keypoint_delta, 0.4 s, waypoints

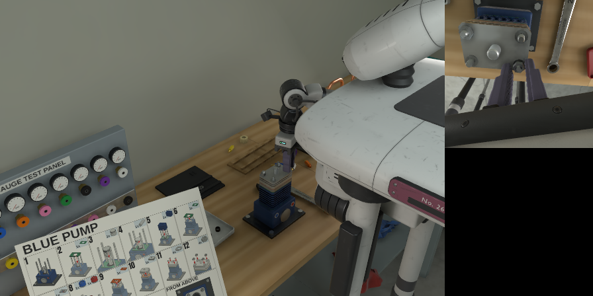R 164 743 1049, -1 100 -1, 49 1 87, 18. Base. Camera 1751, -2 54 84, 100 3 0

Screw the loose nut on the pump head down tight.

R499500500509501509495500491
